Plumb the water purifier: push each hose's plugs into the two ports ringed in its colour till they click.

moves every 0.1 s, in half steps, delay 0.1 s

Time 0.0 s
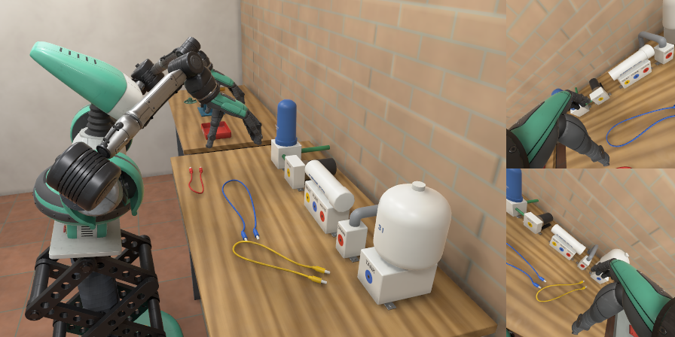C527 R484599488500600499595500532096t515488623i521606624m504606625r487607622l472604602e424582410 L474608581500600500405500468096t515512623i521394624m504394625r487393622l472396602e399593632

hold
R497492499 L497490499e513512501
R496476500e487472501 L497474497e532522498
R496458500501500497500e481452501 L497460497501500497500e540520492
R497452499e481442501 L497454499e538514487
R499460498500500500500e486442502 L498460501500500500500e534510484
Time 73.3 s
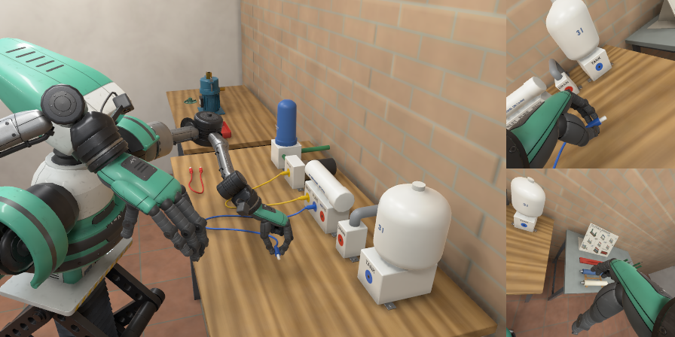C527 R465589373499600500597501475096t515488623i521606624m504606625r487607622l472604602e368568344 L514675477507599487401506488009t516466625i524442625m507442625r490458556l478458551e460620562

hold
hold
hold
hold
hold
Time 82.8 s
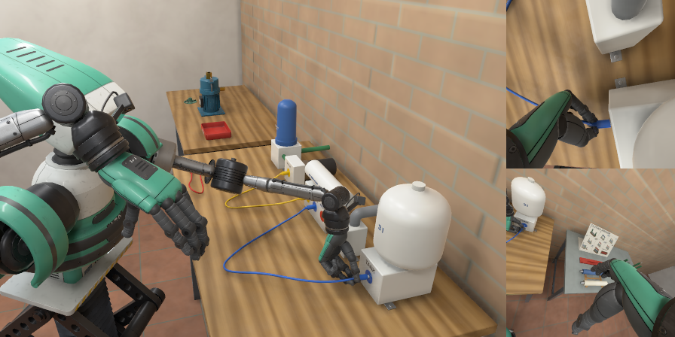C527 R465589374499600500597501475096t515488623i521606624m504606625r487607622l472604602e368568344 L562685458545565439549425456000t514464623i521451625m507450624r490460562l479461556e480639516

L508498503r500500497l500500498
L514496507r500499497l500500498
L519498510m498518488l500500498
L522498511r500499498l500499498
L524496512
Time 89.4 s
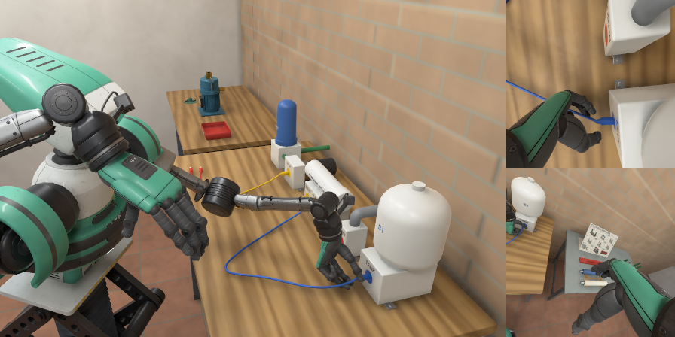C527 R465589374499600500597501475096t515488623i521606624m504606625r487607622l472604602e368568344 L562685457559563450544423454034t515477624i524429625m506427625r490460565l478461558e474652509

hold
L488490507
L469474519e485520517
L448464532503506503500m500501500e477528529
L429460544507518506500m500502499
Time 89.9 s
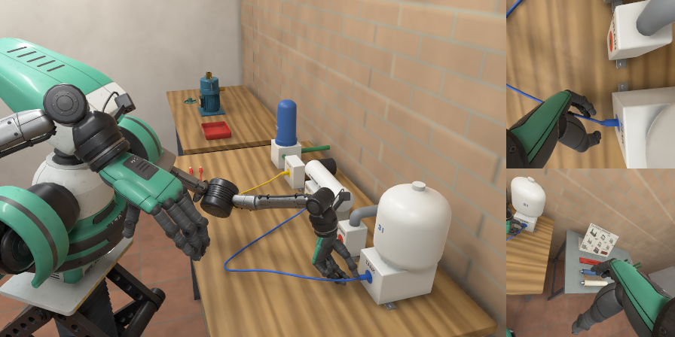C527 R465589374499600500597501475096t515488623i521606624m504606625r487607622l472604602e368568344 L556681461558564450544423453031t515476624i524431625m506429626r490460566l479461560e471656512

L432462556514534507500
L450470568520548511500
L467478574522554513500
L474480575523556510500e506466562
L474478573526558507500e505452576
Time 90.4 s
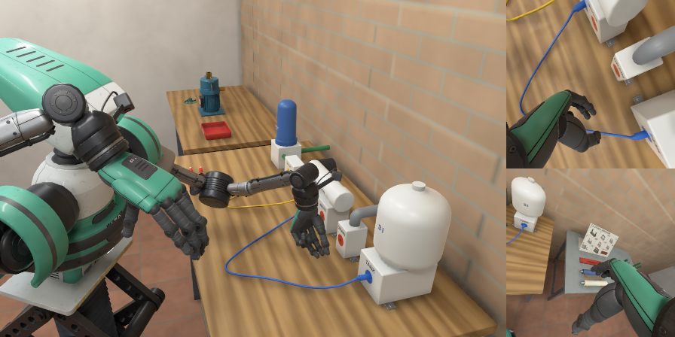C527 R465589374499600500597501475096t515488623i521606624m504606625r487607622l472604602e368568344 L542674478530577443525436427030t515476624i524431625m506431625r490460566l479461560e469653528

L471476572527558504500e502436585
L471478572527556502500e495428588
L471480572525556498500e486426588
L470480570524556497500e474430584
L470480570526556494500e465444573
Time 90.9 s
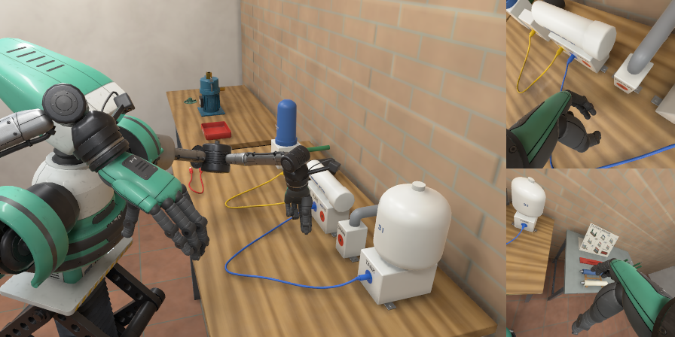C527 R465589374499600500597501475096t515488623i521606624m504606625r487607622l472604602e369568344 L533669497502590456481457412030t515476624i524431625m506431625r490460566l479461560e466636551

L470478570524556490500e452456569
L468480569522556489500
L467480567520556485500
L468480569519556484500
L468482569517556482500
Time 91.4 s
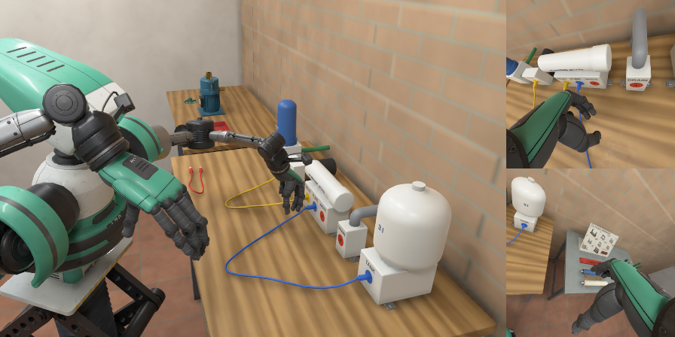C527 R465589374499600500597501475096t515488623i521606624m504606625r487607622l472604602e369568344 L524664517495597476434479428030t515476624i524431625m506431625r490460566l479461560e449622570

L466482565514554481500
L468482558510548481500
L473484552507540484500
L482488540506530487500
L488492529503522490500
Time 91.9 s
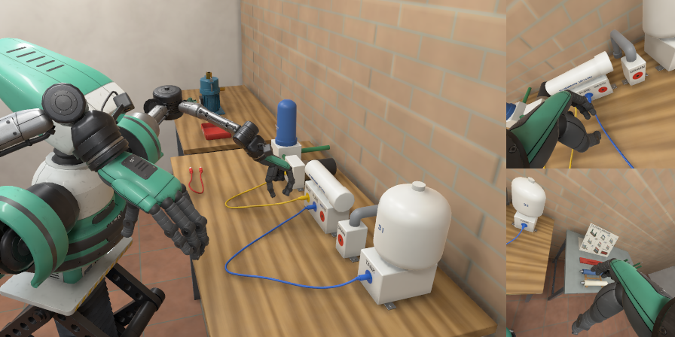C527 R465589374499600500597501475096t515488623i521606624m504606625r487607622l472604602e368568344 L517660532503599487409497459030t515476624i524431625m506431625r490460566l479461560e425599578

L492494518501514493500
hold
hold
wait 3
L501500502
L503502501
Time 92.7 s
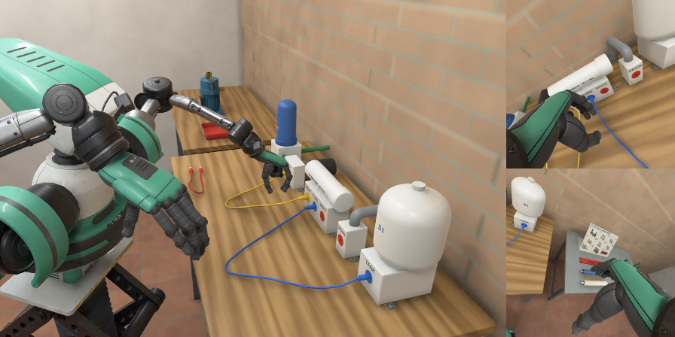C527 R465589374499600500597501475096t515488623i521606624m504606625r487607622l472604602e368568344 L516659534505599487406500465030t515476624i524431625m506431625r490460566l479461560e420596578

hold
L500500500
hold
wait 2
Ri501500500r500489501l500498501
Ri502500500m501500500r500458494l502476507
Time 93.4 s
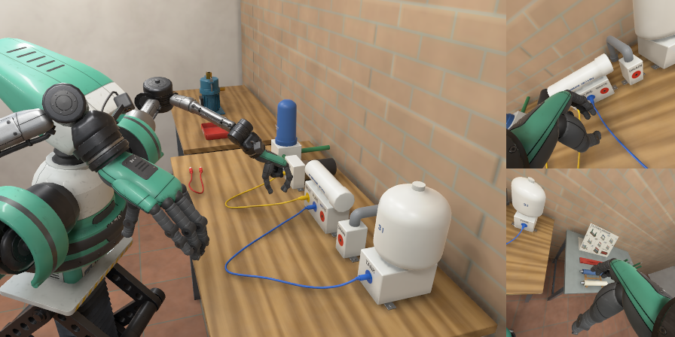C527 R465589374499600500597501475096t515488623i521606624m504606625r487606622l472604602e368568344 L516659534505599487406500465030t515476624i524431625m506431625r490460566l479461560e420596578

Ri502500500m502500500r502437467l506446496
Rm502500500r503450448l507440468
Rl505462455
Rl501489465
Rl500500486
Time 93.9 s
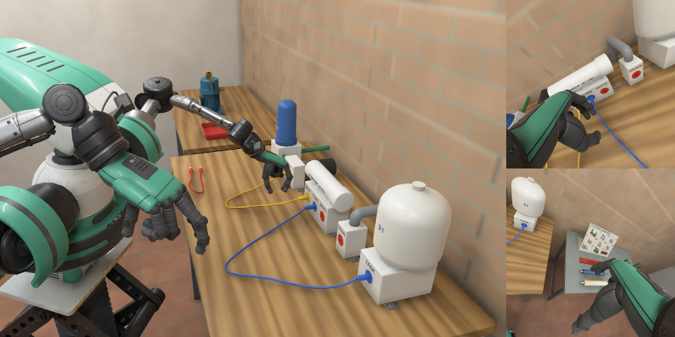C527 R465589374499600500597501475096t515488623i523606624m506606625r490539572l479537570e368568344 L516659534505599487406500465030t515476624i524431625m506431625r490460566l479461560e420596578

Rr500501495l500501494
B500502502
Rr500500498 B499506506
Rr500500499 B498512513
B497518520
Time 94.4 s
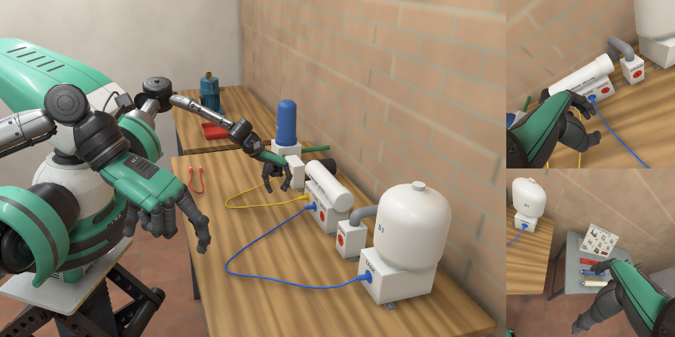C527 R466589375499600500597501476096t515488623i523606624m506606625r490540567l478539560e369568345 L516659535505599488407500464030t515476624i524431625m506431625r490460566l479461560e420596579

B496524527
B494529532
B493534538
B492538543
B492542548
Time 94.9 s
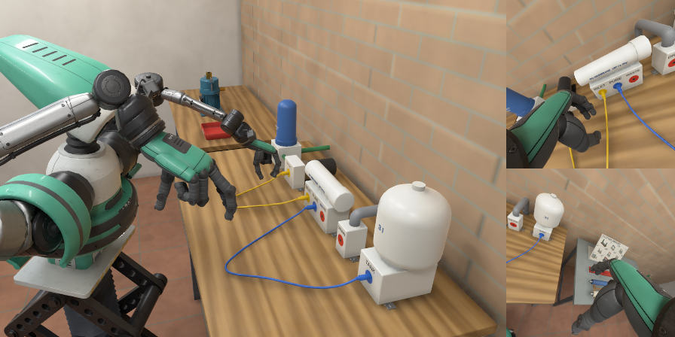C527 R475589401499600500599501488096t515488623i523606624m506606625r490540566l479539560e385568361 L506659566506599488412500453030t515476624i524431625m506431625r490460566l479461560e403596601

B491546551
B490549555
B489551557
B489552559
B489553560
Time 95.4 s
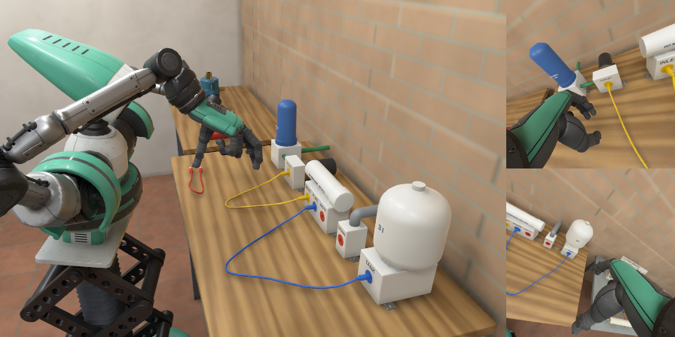C527 R485589441499600499600501506096t515488623i523606624m506606625r490540566l479539560e401568383 L485659609508599489421500438030t515476624i524431625m506431625r490460566l479461560e380596622

B489554560
B489553559
B489552558
B489550557
B490548554
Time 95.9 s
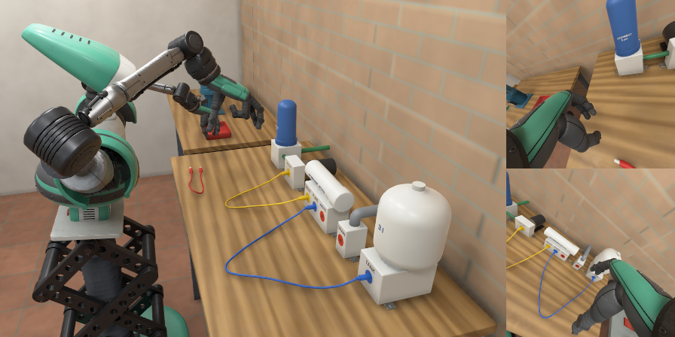C527 R485589492499600499596501527096t515488623i523606624m506606625r490540566l479539560e417568417 L449659656511599491437500423030t515476624i524431625m506431625r490460566l479461560e343596646

B491544550
B492540545
B493536541
B494532535
B495527530
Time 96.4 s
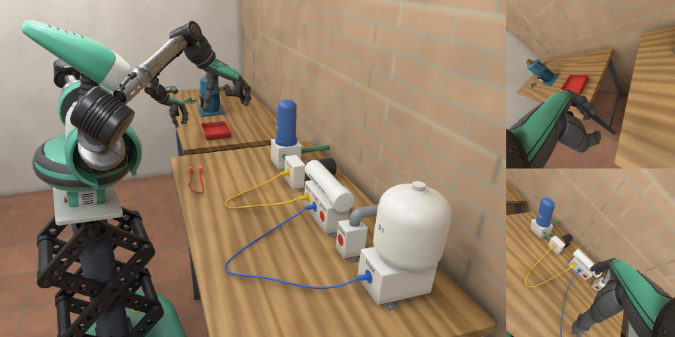C527 R476589535500600499589501546096t515488623i523606624m506606625r490540566l479539560e424568451 L409659689512599493453500412030t515476624i524431625m506431625r490460566l479461560e306596659

B496521524
B498515517
B499509510
hold
hold
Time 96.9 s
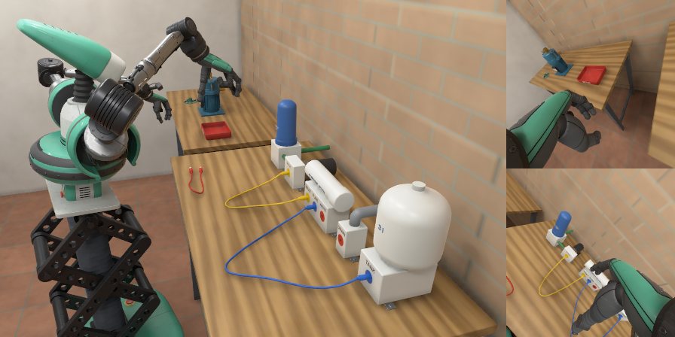C527 R471589550500600499586501551096t515488623i523606624m506606625r490540566l479539560e425568460 L394659699513599494459500409030t515476624i524431625m506431625r490460566l479461560e295596662

hold
hold
hold
R498502505i500498501
R494518517500502500500t500506501i500491501m500494500
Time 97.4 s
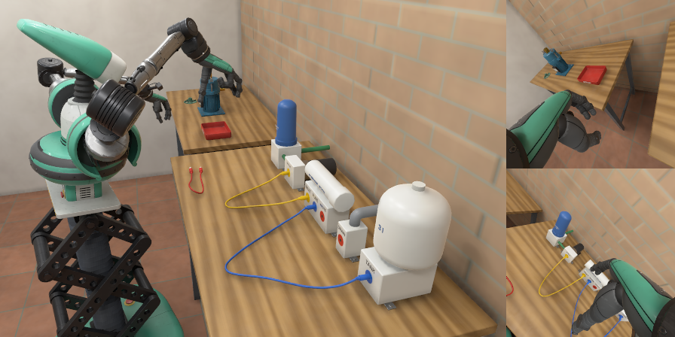C527 R472589549500600499586501551096t515488623i523606624m506606625r490540566l479539560e425568460 L394659699512599494459500409030t515476624i524431625m506431625r490460566l479461560e295596662

R488536535502504499500t500511501i500486501m500488500
R481554553503506501500t500512501i501488500m500488500
R475566566503508501500t500513500i501490500m500488500
R473574571504510499500t500512500i500489500m500488500
R472576574504510499500t500513500i500489500m500488500e512462556
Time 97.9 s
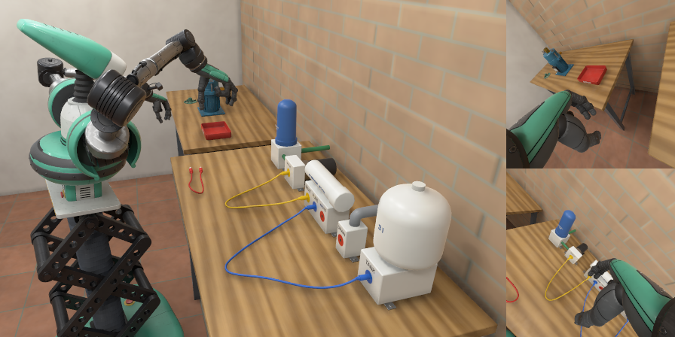C527 R468600560499600500588501548075t515502624i524589626m506592625r490540566l479539560e425562465 L394659699512599494459500409030t515476624i524431625m506431625r490460566l479461560e295596662

R472576574504508500500t500513500i500489500m500488500e536476561
R474576573504508500500t500511500i500488500m500488500e553488567
R475576573504508500500t500510500i500494500m500489500e560496575
R476576574504510500500t500503500i500495500m500495500e564502584
R474576575504510499500t500503500m500496500e566512594
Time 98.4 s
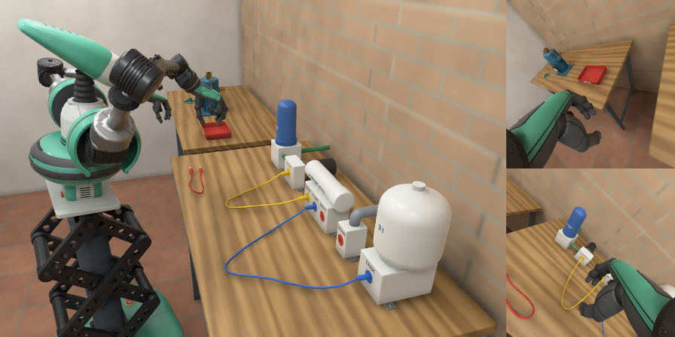C527 R460622581500600503592499540036t515521624i524572626m506572625r490540566l479539560e438556488 L394659699512599494459500409030t515476624i524431625m506431625r490460566l479461560e295596662

R475572571504508499500t500499500m500499500e572532592
R479558556504506500500t501509499i499495499m500495499r500500499l500501499e574552571
R485540538504504500500t500502500i500499500m500499500r499500500e570566550
R490532528504504499500t500507499i500497499m500497499r500500499e568580539
R490534528502504499500t499498500i500502500m500502500r500500501l501500501e573606542
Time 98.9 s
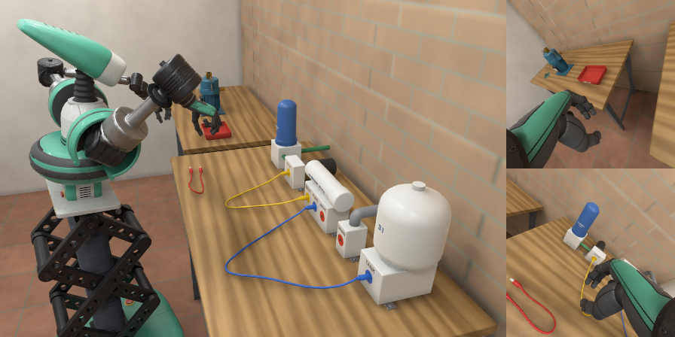C527 R454637596500600505594498534027t516526624i523567625m506568625r490540566l478539559e453566504 L394659699512599494459500409030t515476624i524431625m506431625r490460566l479461560e295596662

R490532528i500502500e572634544
R495526519501502502500e556632531
Re528580515
R499504498500502500500r500500499
hold
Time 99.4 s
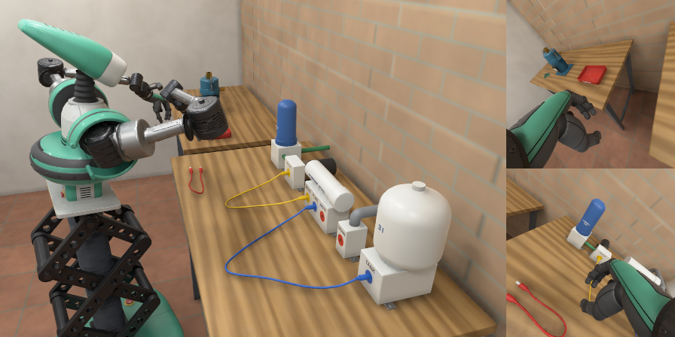C527 R452643602500600507595498532030t515524624i524569625m506570625r490540567l479539560e467594513 L394659699512599494459500409030t515476624i524431625m506431625r490460566l479461560e295596662

hold
hold
hold
hold
R501500497
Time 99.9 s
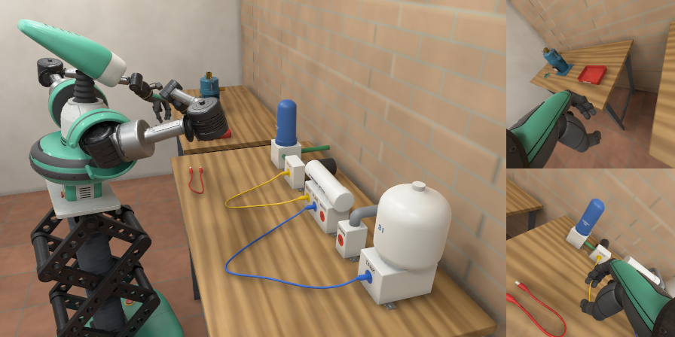C527 R452643601501600507595497532030t515524624i524569625m506570625r490540566l479539560e467594513 L394659699512599494459500409030t515476624i524431625m506431625r490460566l479461560e295596662

R502504495501504504500
R506510489501508508500e498490484
R510518483503514514500e494480479
R512520476503520518500e494480470
R511524470505526522500e493480466
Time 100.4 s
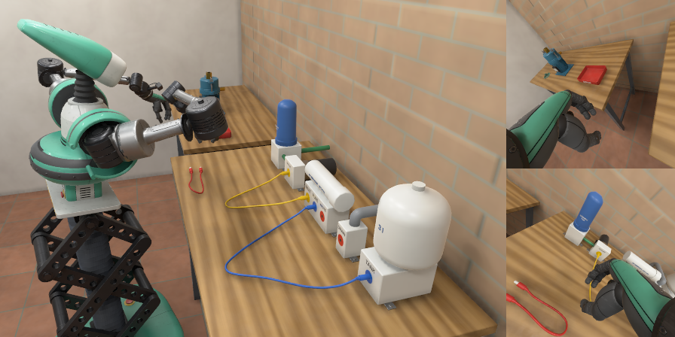C527 R453645599495600508597502526030t515524624i524569625m506570625r490540566l479539560e467592510 L394659699512599494459500409030t515476624i524431625m506431625r490460566l479461560e295596662

R514526466507532527500e491480461
R517524461511538532500e484472450
R517524456515548537500e481472443
R517518456519556542500e477474438
R518512458523564547500e473476433
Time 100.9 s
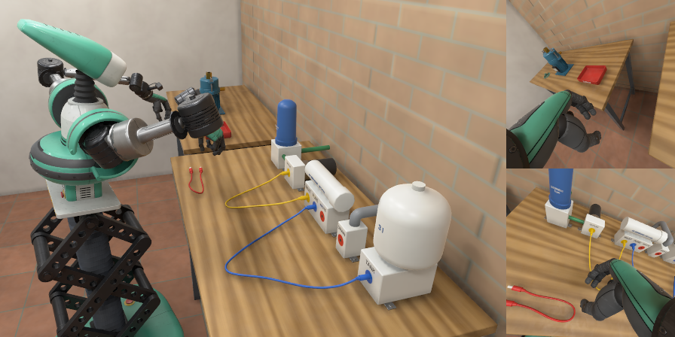C527 R456652590473594521596528495030t515524624i524569625m506570625r490540566l479539560e464586498 L394659699512599494459500409030t515476624i524431625m506431625r490460566l479461560e295596662

R518506460527574552500e470484430
R519498467531582556500e466488427
R522488474537588560500e463496424
R529478480544596566500e460508423
R535470486548600571500e460518423
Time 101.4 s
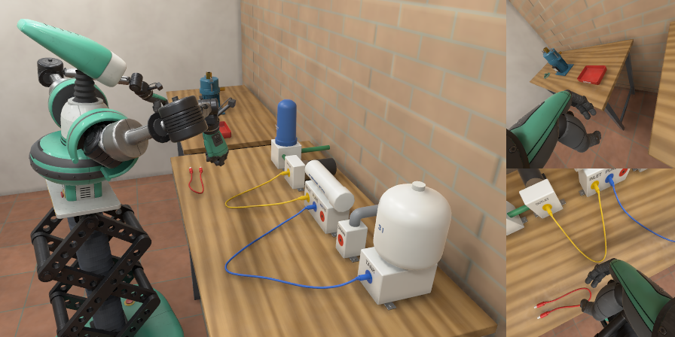C527 R462651583468559574541579454030t515524624i524569625m506570625r490540566l479539560e453583475 L394659699513599494459500409030t515476624i524431625m506431625r490460566l479461560e295596662

R543462489550602577500e461526430
R553458487555602583500e460536432
R560460484558602589500e464554437
R566466482558598595500e469562444
R567476479559592599500e473566455
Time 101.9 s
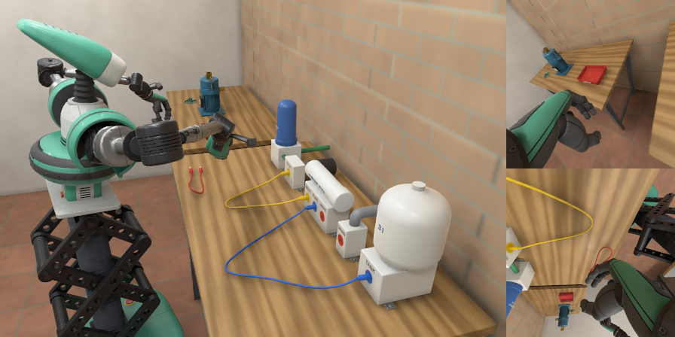C527 R478639580530512595445583507030t515524624i524569625m506570625r490540566l479539560e443594458 L394659699513599494459500409030t515476624i524431625m506431625r490460566l479461560e295596662

R566492477559586603500e476568462
R558508479558580606500e481576475
R550524484554572608500
R535538495551562609500
R520552503546556609500
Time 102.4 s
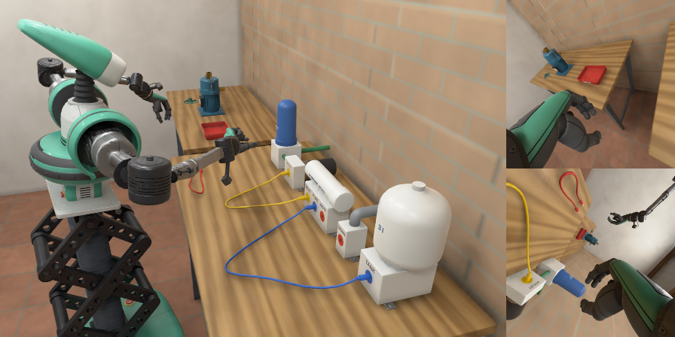C527 R495639574575524562436501577030t515524624i524569625m506570625r490540566l479539560e440609452 L394659699513599494459500409030t515476624i524431625m506431625r490460566l479461560e295596662

R508554514543552608500
R493554526539546603500e515560520
R479556534533538599500e519550525
R468550539527532593500e520544529
R457550539519528585500e520538529
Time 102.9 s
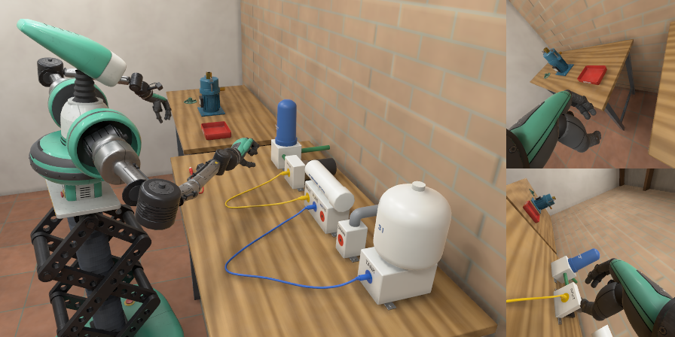C527 R494657579546574549517438577030t515524624i524569625m506570625r490540566l479539560e443628457 L394659699512599494459500409030t515476624i524431625m506431625r490460566l479461560e295596662

R455544538515524574500e520528529
R455536533510520563500e519522527
R458528530506514552500e519516525
R460524525502510542500e515512522
R469516519500508532500e511508517
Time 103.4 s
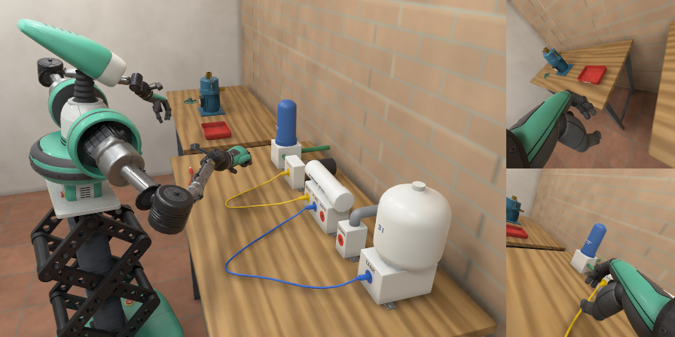C527 R481668588506585552564456563030t515524624i524569625m506570625r490540566l479539560e448634464 L394659699512599494459500409030t515476624i524431625m506431625r490460566l479461560e295596662

R477512512500506522500e509504511
R485508506499504513500
hold
hold
hold
